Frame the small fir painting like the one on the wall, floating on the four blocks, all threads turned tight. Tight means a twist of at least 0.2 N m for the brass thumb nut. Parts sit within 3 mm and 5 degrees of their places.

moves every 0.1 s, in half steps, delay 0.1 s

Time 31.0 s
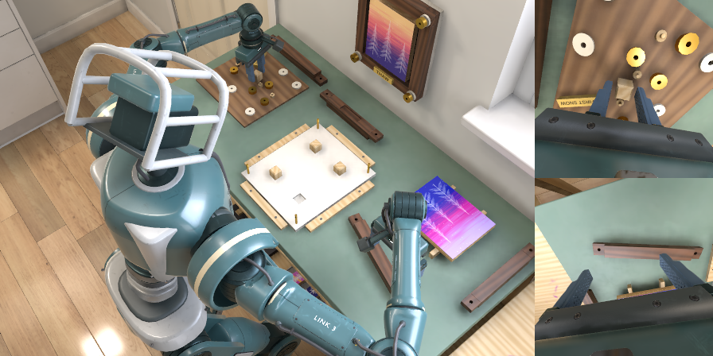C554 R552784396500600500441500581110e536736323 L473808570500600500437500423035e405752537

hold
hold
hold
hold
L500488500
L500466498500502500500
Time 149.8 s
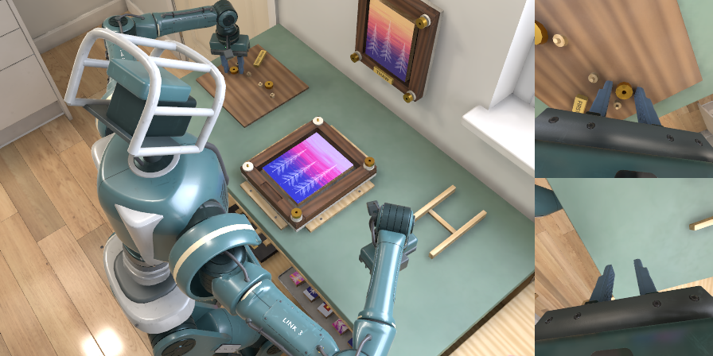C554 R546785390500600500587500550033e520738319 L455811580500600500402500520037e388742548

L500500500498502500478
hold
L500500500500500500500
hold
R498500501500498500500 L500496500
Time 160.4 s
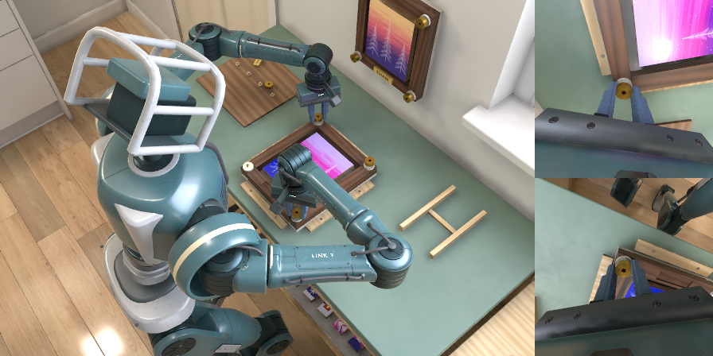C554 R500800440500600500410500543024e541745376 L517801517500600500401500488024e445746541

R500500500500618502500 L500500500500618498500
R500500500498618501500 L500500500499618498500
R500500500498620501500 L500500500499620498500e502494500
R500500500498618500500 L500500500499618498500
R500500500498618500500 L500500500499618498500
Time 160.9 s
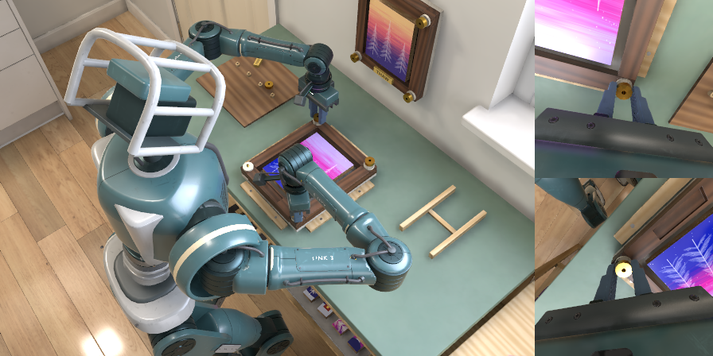C554 R500800440500600500500500600024e541748376 L517801517500600500447500585024e445744541

R500500500498618501500 L500500500499618498500e498496501
R500500500500618502500 L500500500498616500500
R500500500498618501500 L500500500498618500500
R500500502498618501500 L500500500499618498500e498494501
R500500502500618502500 L500500500499620498500
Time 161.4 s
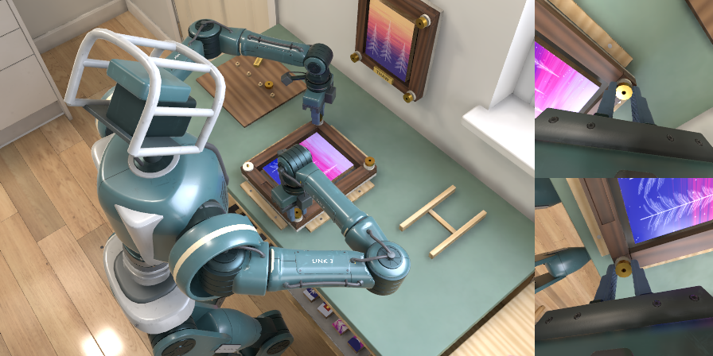C554 R500800440500600500594500534024e540752376 L517801517500600500562500579024e445743541

R500500502500618502500 L500500500500620498500
R500500502500618502500e498508500 L500500500500618498500
R500500502500618502500 L500500500500618498500
R501500502500618500500 L500500500499618498500e502490500
R502500500500620500500 L500500500499618498500
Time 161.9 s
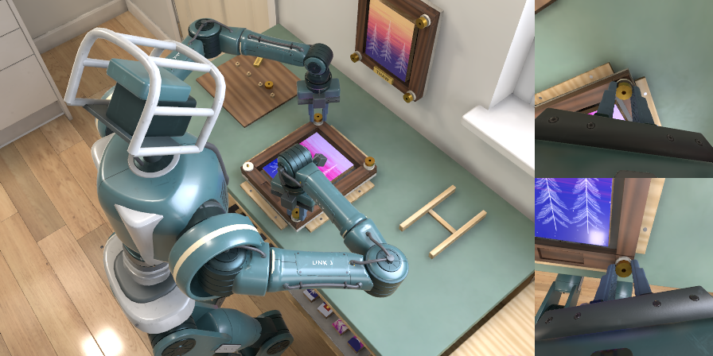C554 R500800440500600500571500430024e539755376 L517801517500600500598501478024e445742541

R502500500500618500500 L500500500499618498500
R502500500500618502500 L500500500499618498500
R502500500498618501500 L500500500499618498500e498494501
R502500500498612501500 L500500500499614498500
R502500500498596500500 L500500500499600498500
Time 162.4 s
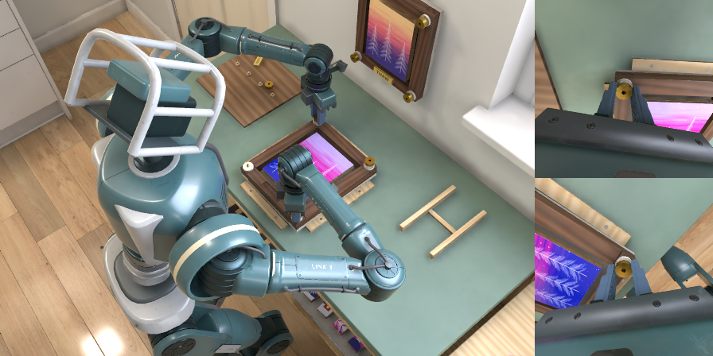C554 R500800440499600500479500402024e538759376 L517801517500600500534500406024e445742541

R502500500498558500500 L500500500498560500500
R502500500500520500500 L500500500500522500500
R502500500500504500500
hold
hold
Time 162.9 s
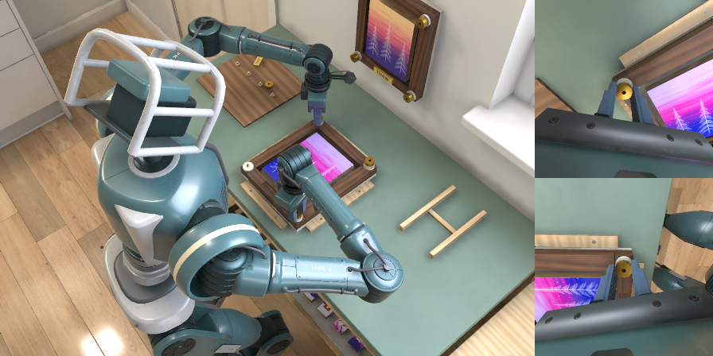C554 R500800440500600500437500422024e538761376 L517801517500600500486500401023e445742541

R500500500500450500510 L500500500500450500510
R500500500500400498507 L500500500500400502508e500498500
R500502500500380498500 L500500500500382502500
R500502500500380500500 L500500500500380502500
R500500500502382500500e505478497 L500500500500382502500
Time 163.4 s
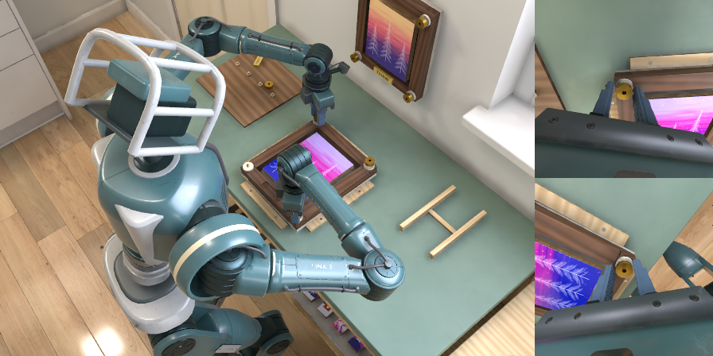C554 R500800440500600500502500400031e539758376 L517801517500600500553500415031e445742541

R500500500502382500500 L500500500501382502500
R500500498502382499500 L500500500501382502500
R500500500502382499500 L500502500500384502500e500500500
R500498500500382498500 L500500500500382502500
R500500500500382500500 L500500500501382502500
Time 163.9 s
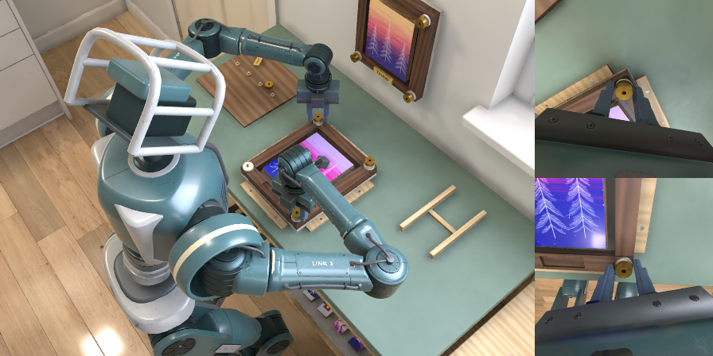C554 R500800440500600501586500449031e540754376 L517801517500600500600500500031e445743541

R498500500500382500500 L500500500501382502500
R500500500502382499500 L500500500500382502500e498498501
R500500500502384500500 L500500500500384502500
R500500500500382500500 L500500500501380502500
R500500500502382499500 L500500500501382502500
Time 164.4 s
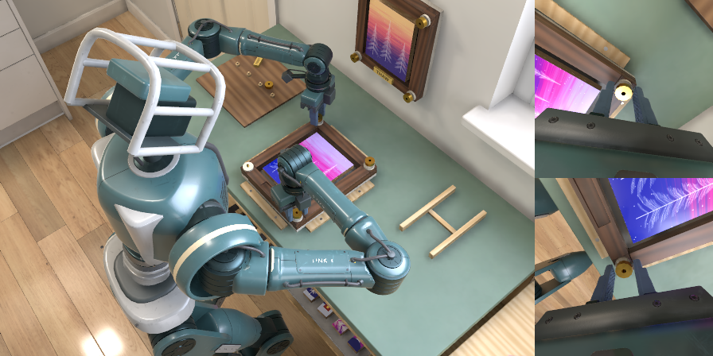C554 R500800440500600500583500555031e540750376 L517801517500600500543500590031e445743541

R500500500502382499500 L500500500500384500500
R500500500500382500500 L500500500500382502500e500500500
R500500500500380500500 L500500500500380502500
R500500500502382500500 L500500500501382502500
R500500500502382499500 L498500500501382502500
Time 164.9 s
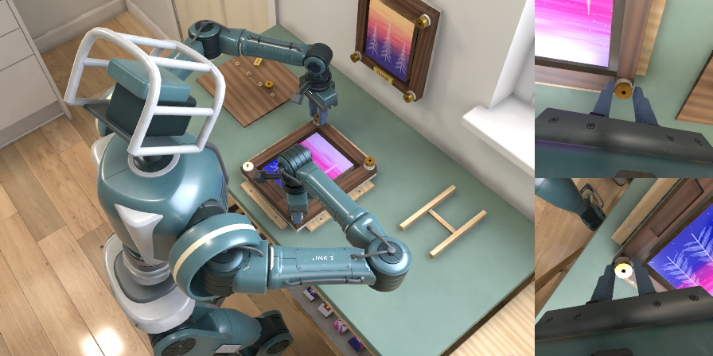C554 R500800440500600500475500597031e541747376 L517801517500600500429500571031e445745541

R500500500502382499500e501484502 L500500500500382502500e500500500
R500500500500382500500 L500500500500382502500
R500500500500382500500 L502500500501382502500
R500500500502384499500 L500500500501384502500
R500500500502390499500 L500500500502388500500e500502500
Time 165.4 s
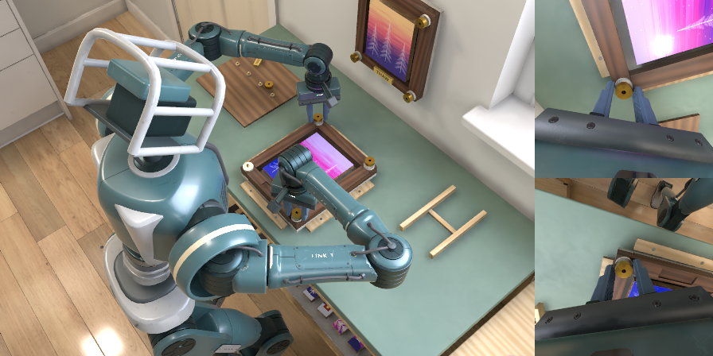C554 R500800440500600500402500521031e541744376 L517801517499600500405499468031e445746541

R500500500500402500500 L500500500500396500500
R500500500500442500500 L500500500500436500500
hold
R500500500500498500500 L500500500500496500500
R500500500500500500500 L500500500500500500500
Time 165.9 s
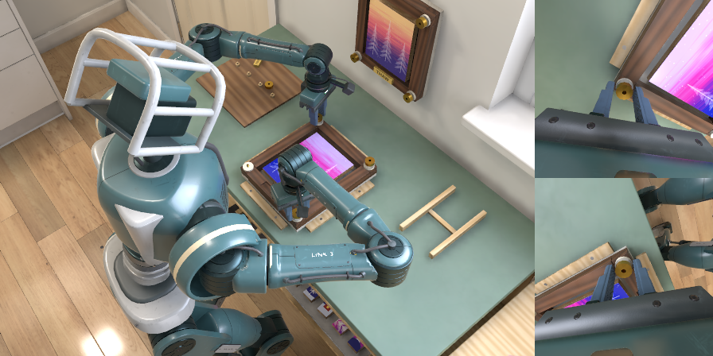C554 R500800440500600500407500464031e541743376 L517801517500600500441500419031e445747541

L500500500
R500500500500508500484 L500500500500510500484
R500500500500550500500 L500500500500550500500
R500500500498594500500 L500500500500594500500e498492501
R500500500498612501500 L500500500499612498500
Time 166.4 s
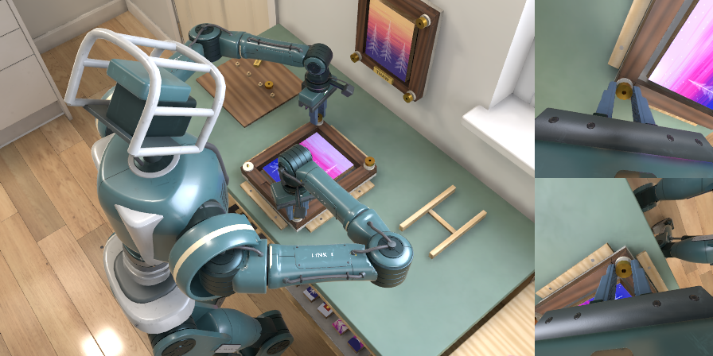C554 R500800440500600500402500480024e541743376 L517801517500600500428500430025e445747541

R500500500500618502500 L500500500499616498500
R500500500500618500500e500504500 L500500500499618498492e500494500
R500500500498618501500 L500500500500618498500
R500500500498618501500 L500500500499618498500
R500500500500618502500 L500500500499618498500e498496501
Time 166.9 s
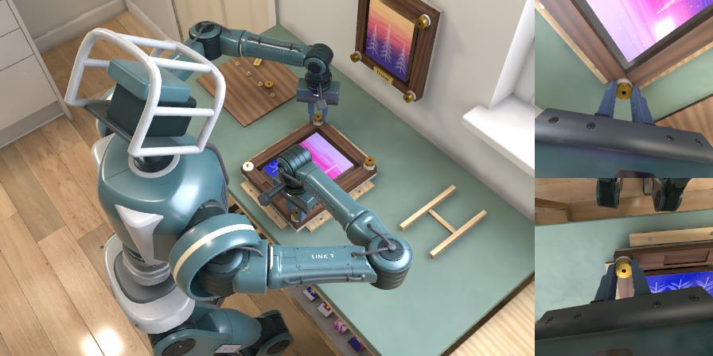C554 R500800440500600500438500578023e541746376 L517801517499600500405499532023e445745541

R500500500500618502500 L500500500499618498500
R500500500498618501500 L500500500499618498500
R500500500498618501500 L500500500499618498500e495494503
R500500500498618501500 L500500500497618497500
R500500500498620501500 L500500500497618497500
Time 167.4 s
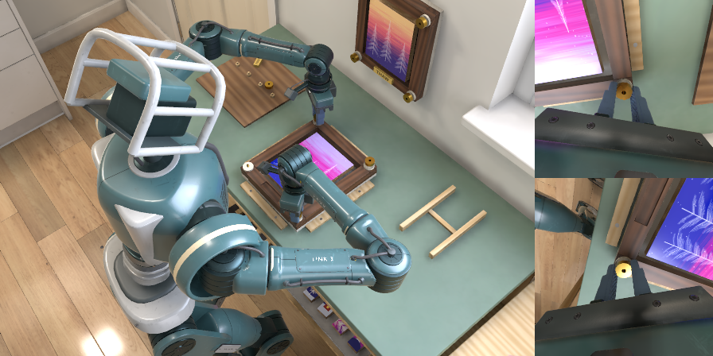C554 R500800440500600500543500590023e541749376 L517801517499600501487499599023e445744541

R500500500498618501500 L500500500499618498500e498496501
R500500500498618501500 L500500500499618498500
R500500500500618502500 L500500500499620498500
R500500500500618502500 L500500500499618498500e502492500
R500500500500620502500e498508500 L500500500500618498500
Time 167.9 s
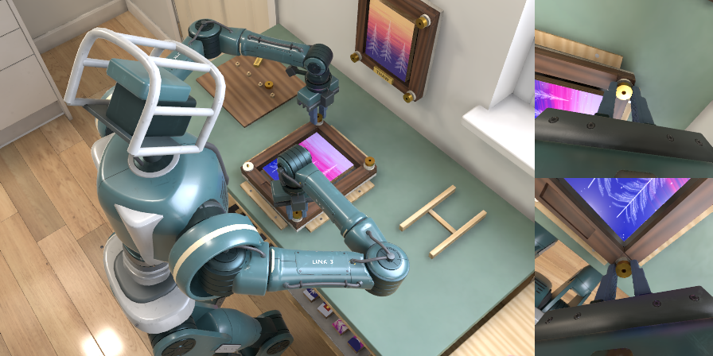C554 R500800440500600500600500501023e540753376 L517801517500600500584500554023e445743541

R500500500500620502500 L500500500500620498500
R500500500499618504500 L500500500499618498500
R500500500499618504500 L500500500499618498500
R500500500500618502500 L500500500499618496500e495496503
R500500500500618502500 L500500500499620496500
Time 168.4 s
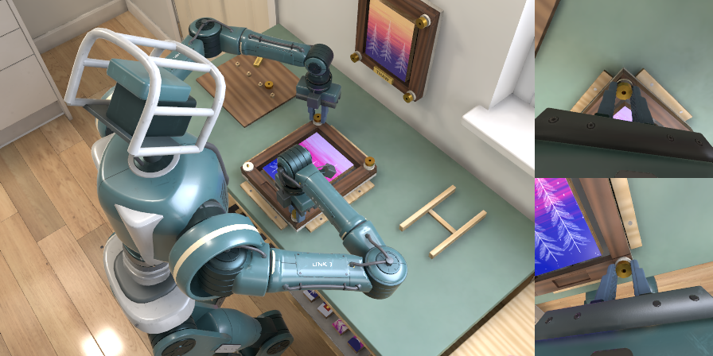C554 R500800440500600500533500406023e539757376 L517801517499600500579501439023e445742541

R502500500500616502500 L500500500499616498500
R502500500500610502500 L500500500499614498500
R502500500498596501500 L500500500497604497500e495494503
R500500500498560501500 L500500500498564500500
L500500500498522500500
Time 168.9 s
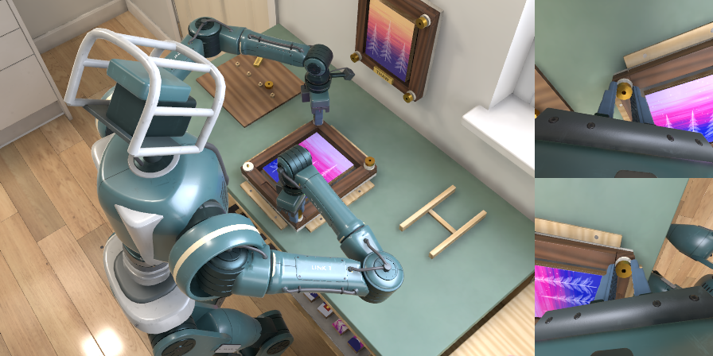C554 R500801440500600500445500417023e538761376 L517801517500600501495501400023e445741541

hold
R500500500500500500500
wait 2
R500500500500450500510 L500500500500450500510
R500500500500400500508 L500500500500400502508
R500500500500384500500e506478500 L500500500500384502500
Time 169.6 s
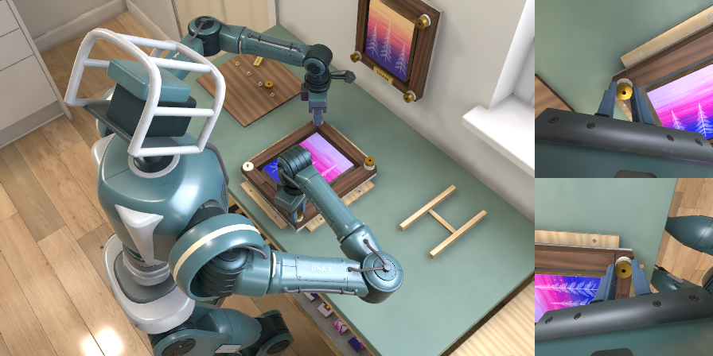C554 R500801440500600500450500414028e538761376 L517801517500600501501501400025e445741541

R500500500502382500500 L500500500500382502500
R500500500502382499500 L500500500500382502500
R500500500502382499500 L500502500500382502500e500502500
R500500500500382498500 L500500500501382502500
R500500500500382498500 L500500500501382502500
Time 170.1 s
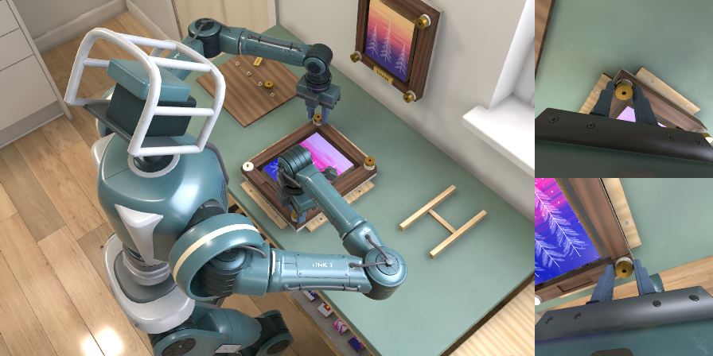C554 R500801440500600500555500416031e539756376 L517801517500600500590500456031e445743541

R498500500500382500500 L500500498500382502500e500500500
R500500500502382500500 L500500500500382502500
R500498500502382500500 L500500500501382502500
R500500500500382498500 L500500500501382502500
R500500500500382498500 L500500500502382500500e498498501
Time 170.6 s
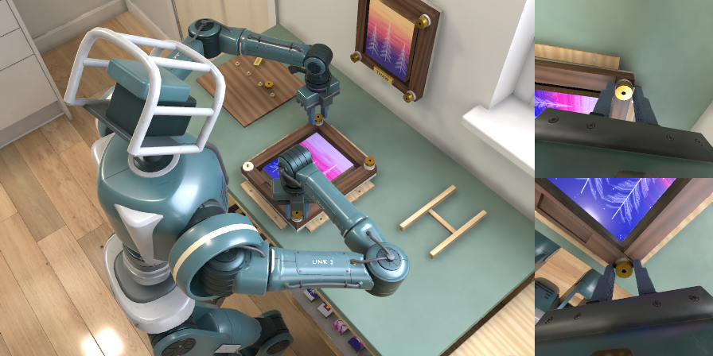C554 R500800440500600500599500513031e540752376 L517801517500600500578500562031e445743541

R500500500502382500500 L500500500500382502500
R500500500502382500500e502482499 L500498500500382502500
R500500500500382500500 L500500500500382502500
R500500500500382500500 L500500500501382502500
R500500500502384500500 L500502500501384502500
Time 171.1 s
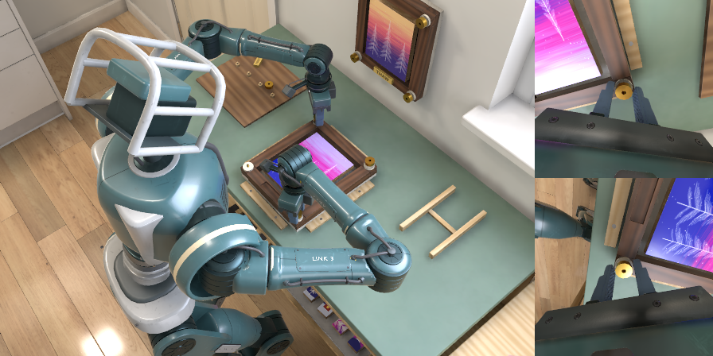C554 R500801440500600500531500595031e541748376 L517801517500600500477500597031e445744541

R500500500502382499500 L500500500500384502500e500502500
R500500500502380499500 L500500500500382500500
R500500500500382500500 L500500500502380500500
R500500500500382500500 L500500500500380502500e500502500
R500500500502380500500 L500500500500380502500
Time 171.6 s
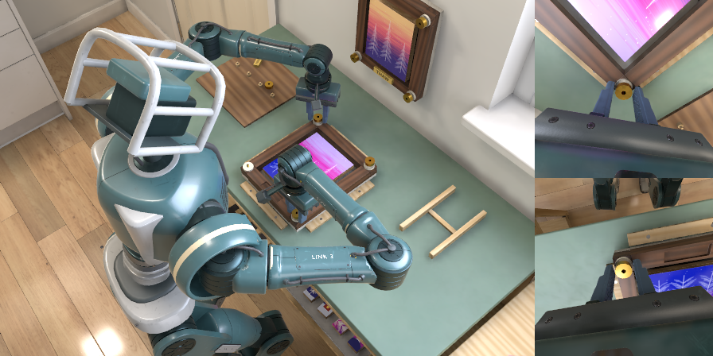C554 R500801440500600500428500570031e541745376 L517801517500600500403500523031e445746541

R500500500502384499500 L500500500501384502500
R500500500502392499500 L500500500501388502500
R500500500500404498500 L500500500500398500500e498500501
R500500500500442500500 L500500500500436500500
hold
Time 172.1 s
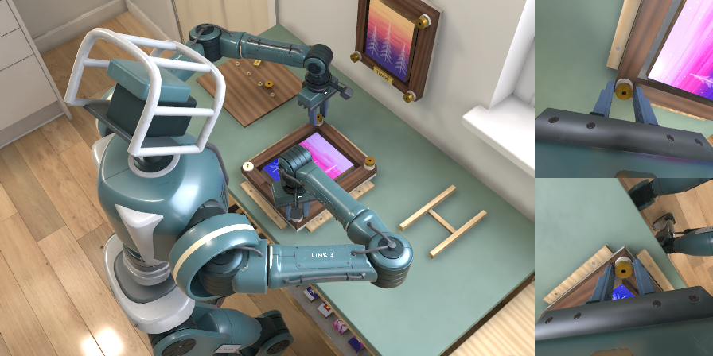C554 R500801440500600500404500473031e541743376 L517801517500600500433500426031e445746541

R500500500500498500500 L500500500
hold
R500500500500508500484 L500500500500508500484
R500500500500550500500 L500500500500550500500
R500500500498594500500e502500499 L500500500500594498500
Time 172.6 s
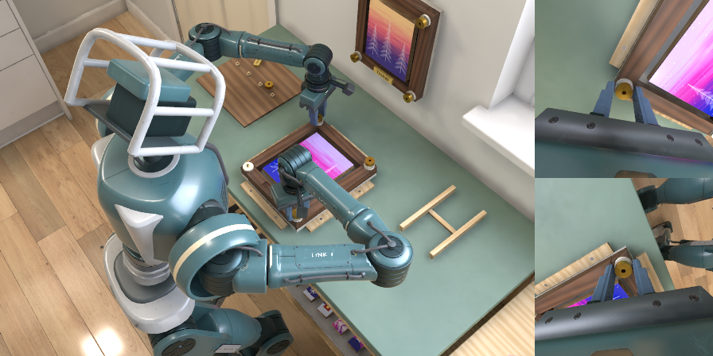C554 R500801440500600500404500472025e541744376 L517801517500600500435500424025e445746541

R498500500498614501500 L500500500499614498500
R498500500498618501500 L500500500499618498500e502490500
R498500500500618502500 L500500500500616498500
R498500500500618502500 L500500500500618498500
R498500500500616502500 L500500500499618498500
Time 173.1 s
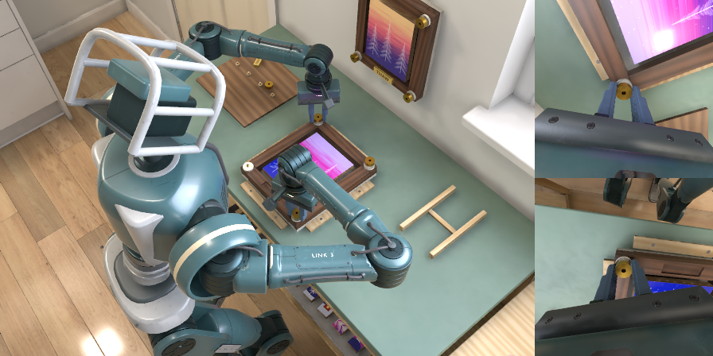C554 R500801440500600500423500563024e541745376 L517801517499600500401499511023e445745541

R498500500500618502500 L500500500499618498500e498496501
R498500500500618502500 L500500500499618498500
R500500500500620502500 L500500500499618498500
R500500500500620502500 L500500500497618497500e495496503
R500500500498618501500 L500500500497620497500
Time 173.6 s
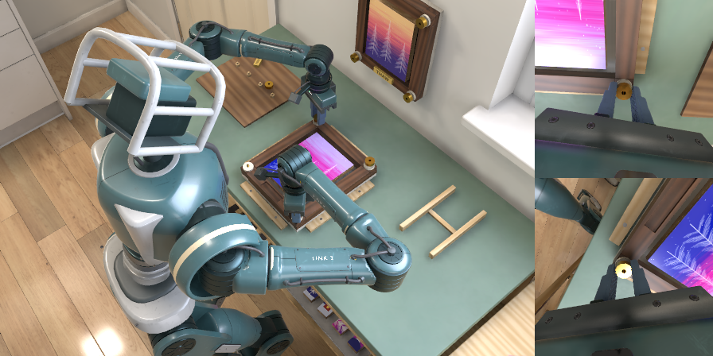C554 R500801440500600500523500597023e541748376 L517801517499600501466499594023e445744541

R500500500498618501500 L500500500499618498500
R500500500498618501500 L500500500499616498500e498496501
R500500500498618501500 L500500500499618498500
R500500500498618501500 L500500500499620498500e502492500
R500500500498618501500e500506500 L500500500499618498500
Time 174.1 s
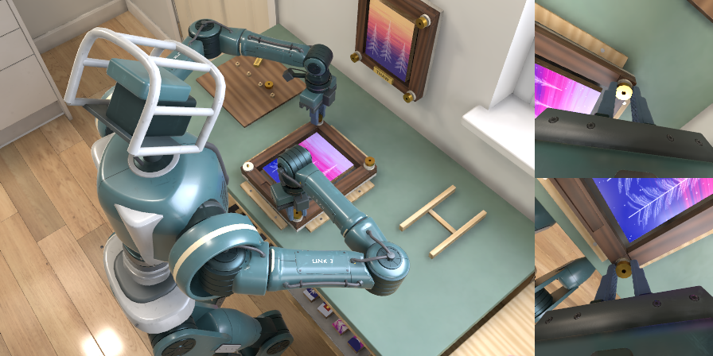C554 R500801440500600500598500522023e540752376 L517801517500600500570500572023e445743541

R500500500498618501500 L500500500499618498500
R500500500500618502500 L500500500499618498500
R500500500500620502500 L500500500499618498500
R500500500500618502500 L500502500499618498500e498494501
R500500500500618502500 L500502500499620498500
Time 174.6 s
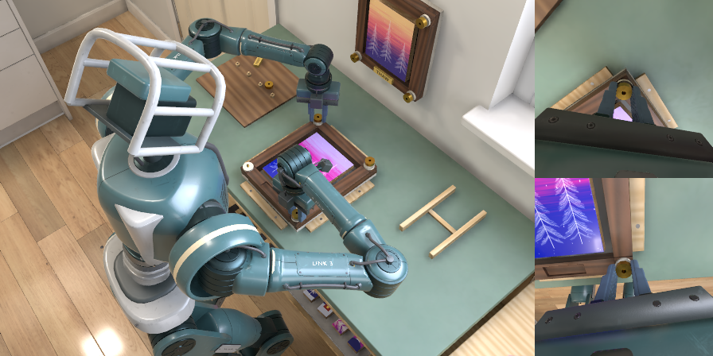C554 R500801440501600500562500422023e539755376 L517801517499600500595501468023e445743541

R500500500500618502500 L500502500499618498500
R500500500500616502500 L500502500499616496500
R500500500500610502500 L500502500497614497500e495494503
R500500502500598502500 L500502500499604498500
R500500502500560502500 L500500500499564498500
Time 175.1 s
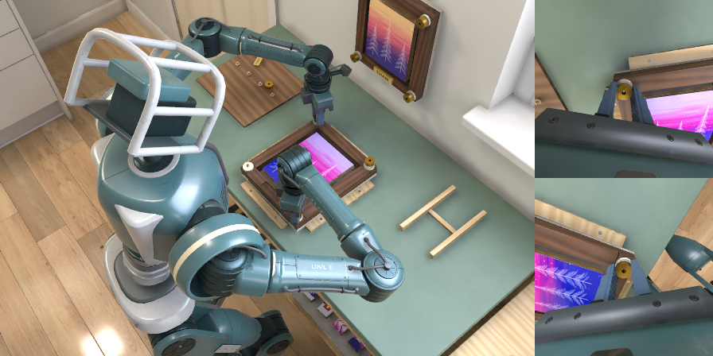C554 R500801440500600500451500413023e538761376 L517801517500600501505501400023e445741541

L500500500498522500500
hold
hold
R500500502500450500510 L500500500498450500510
R500500502500400500508 L500500500500400502508
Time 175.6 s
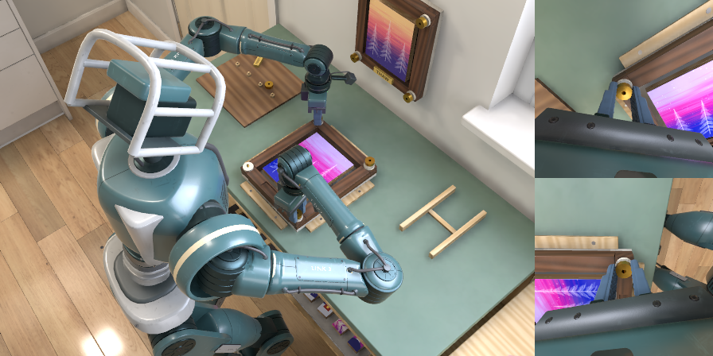C554 R500801440500600500440500420023e538761376 L517801517500600501490500400023e445742541

R500500500500380500500e507476498 L500500500500382502500e500500500
R500500500502382500500 L500500500500384502500
R500500500502382500500 L500500500500382502500
R500500500500384498500 L500502500501382502500
R500500498500380498500 L500500500501380502500e500498500
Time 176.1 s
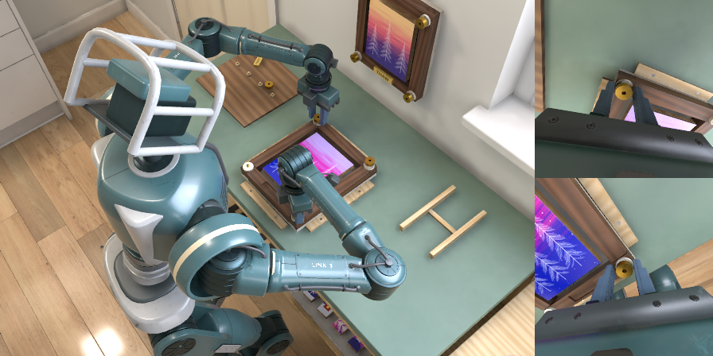C554 R500801440500600500545500411031e539756376 L517802517500600500585500447031e445743541

R498500500502382500500 L500500500500382502500
R498500500502382500500 L500500500500382502500
R500500500500380500500 L500500500501382502500
R500500500500382498500 L500500500501384502500e500498500
R500500500502382499500 L500500500500382500500
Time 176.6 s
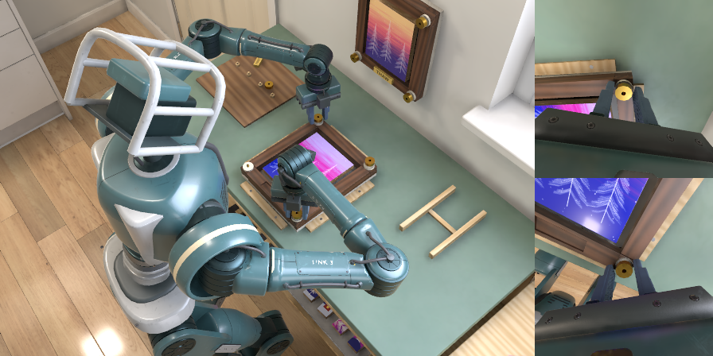C554 R500801440500600500600500491031e540753376 L517802517500600500590500543031e445743541

R500500500502384500500 L500500500500382500500
R500500500500384500500 L500500500500382502500
R500500500500382500500 L500500500501382502500e502502499
R500500500502382500500 L500500500501382502500
R500500500502382500500e502484500 L500500500500382502500
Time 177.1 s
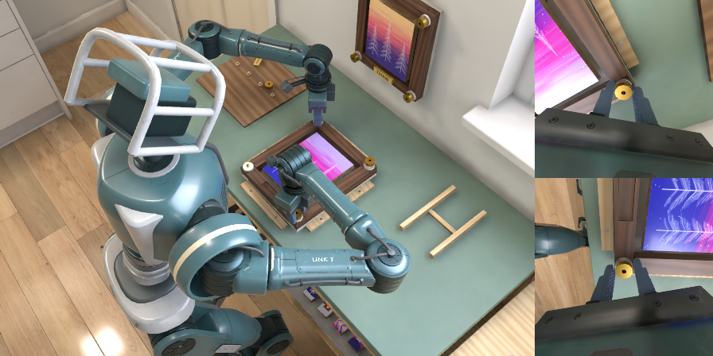C554 R500801440500600500542500591031e541749376 L517802517500600501488499599031e445744541

R500500500502382499500 L500500500500384502500
R500500500502382499500 L500500500500384502500e500500500
R500500500500380500500 L500500498500380502500
R500500500500382500500 L500500500500380502500
R500500500500384500500 L500500500501384502500
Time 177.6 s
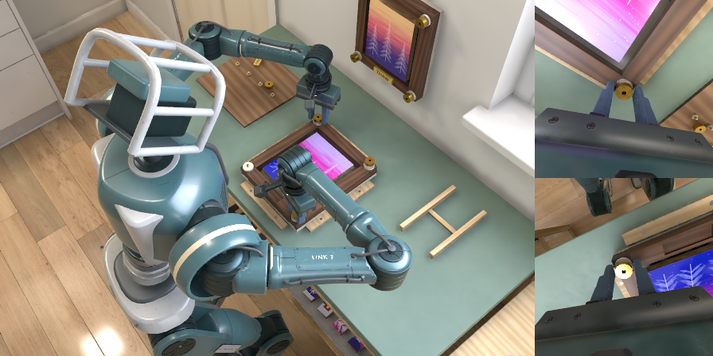C554 R500801440500600500436500577031e541746376 L517802517500600500405500532031e445746541

R500500500502384499500 L500500500501384502500e500498500
R500500500502386499500 L500500500500382500500
R500500500500408500500 L500500502500388500500
R500500500500434500500 L500500500501400502500
R500500500500466500500 L500500500501438502500
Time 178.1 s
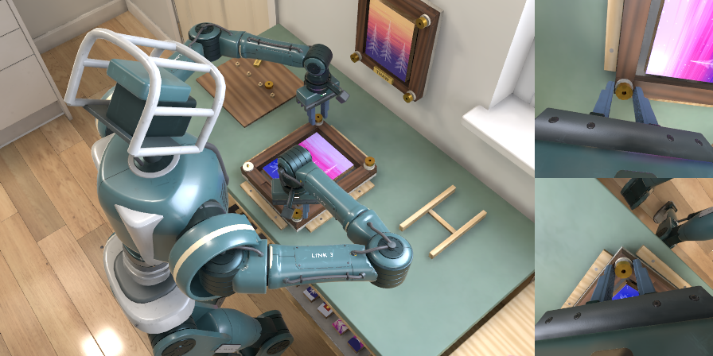C554 R500801440500600500400500495031e541744377 L517802517500600500421500439031e445746541

R500500498500490500500 L500500500500478500500
hold
L500500500500500500500
hold
R500500500500508500484 L500500500500508500484
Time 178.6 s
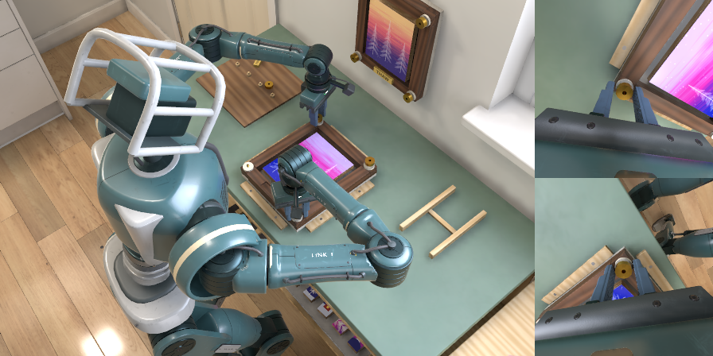C554 R500801440500600500402500480031e541744376 L517802517500600500441500419031e445747541

R500500500500544500500 L500500500500550500500e498494501
R500500500500584500500 L500500500500594498500
R500500500498604500500e499502504 L500500500499614498500
R500500500498608501500 L500500500499618498500
R500500500500608502500 L500500500499620498500e500490502
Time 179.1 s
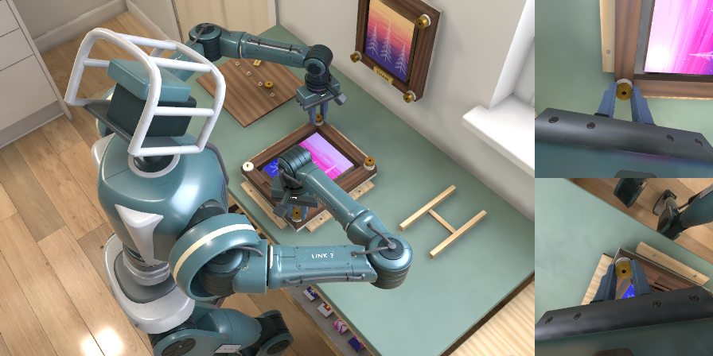C554 R500801440500600500409500542023e541745376 L517802517500600500403500476023e445746541

R500500500500608500500 L500500500500618498500
R500500500500608500500 L500500500499618498500
R500498500500608502500 L500500500499618498500
R500498500500606502500 L500500500499618498500e498494501
R500498500498608501500 L500500500499618498500
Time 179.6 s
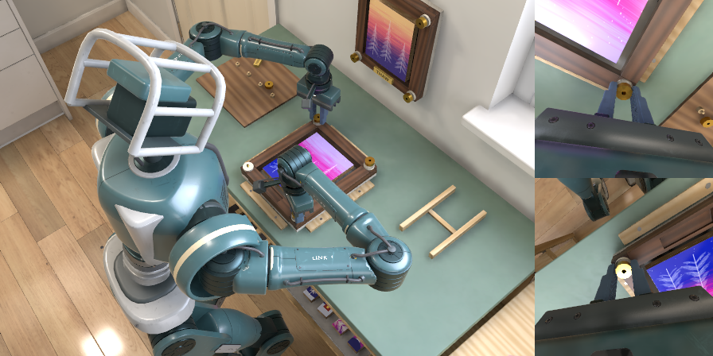C554 R500801440500600501488499599023e541748376 L517802517499600500437499577023e445745541

R500498500498608501500 L500500500499618498500
R500498500498606501500 L500498500499618498500e495492503
R500498500498608501500 L500498500497618497500
R500498500498610501500e500504500 L500498500497618497500
R500498500498610501500 L500498500499618498500
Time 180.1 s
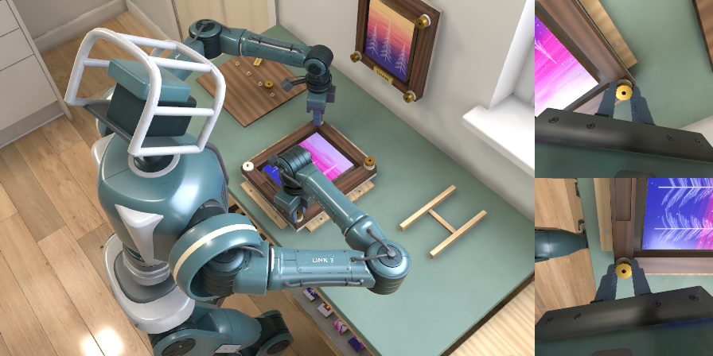C554 R500801440500600501572500570023e540751376 L517802517500600501532500595023e445743541

R500498500498610501500 L500498500499618498500e498494501
R500498500498610500500 L500498500499620498500
R500500500500612500500 L500498500499620498500
R500500500500610500500 L500498500500620498500e498494501
R500500500498604501500 L500498500500620498500
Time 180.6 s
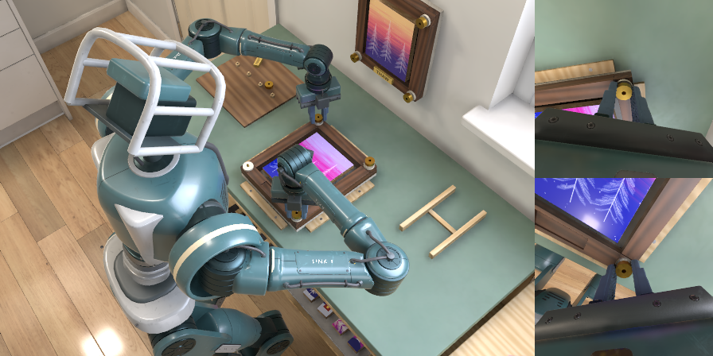C554 R500801440500600500594500466024e540754376 L517802517500600500600500503025e445743541

R500500500500578502500 L500500498500610498500
R500500500500550500500 L498500500500590498500
R500500500500524500500 L498500500500552500500
L500500500
R500500500500504500500
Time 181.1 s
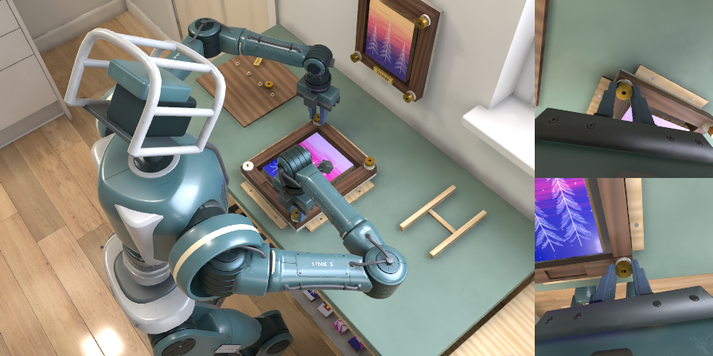C554 R500801440500600500566500425025e539755376 L517802517500600500576500435024e445743541

hold
hold
R500500500500542500500 L500500500500544500500e500494500
R500500500500584500500 L500500500499586498500
R500500500500600502500 L500500500499602498500
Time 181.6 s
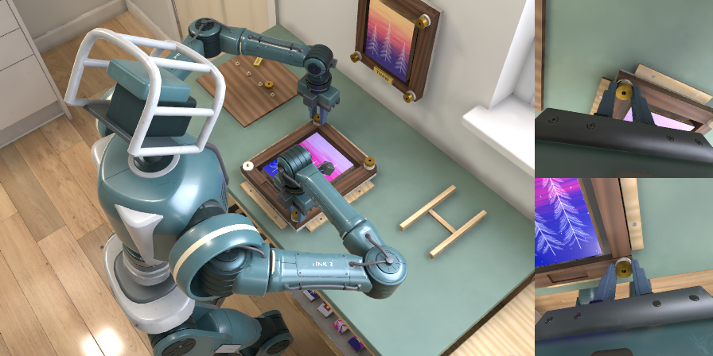C554 R500801440500600500547500412025e539757376 L517802517500600500559500419026e445742541

R500500500498594501500 L500500500500598498500e498494501
R502500500498572500500 L500500500500572500500
R500500500500544500500 L500500500500544500500
R500500500500522500500 L500500500500524500500
hold
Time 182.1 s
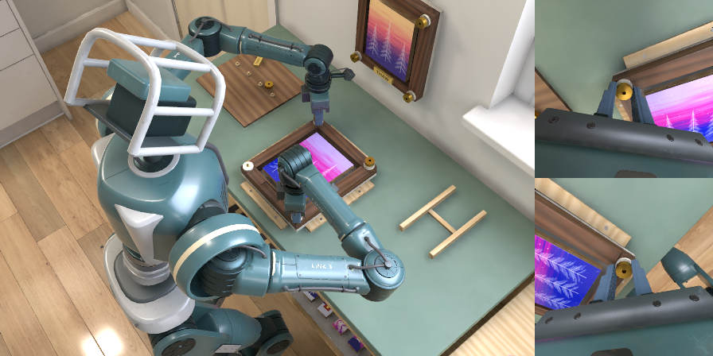C554 R500801440500600500487500401025e538759376 L517802517500600500501500400025e445741541

hold
R500500500500500500510 L500500500500502500513
R500500500500500500507
hold
hold
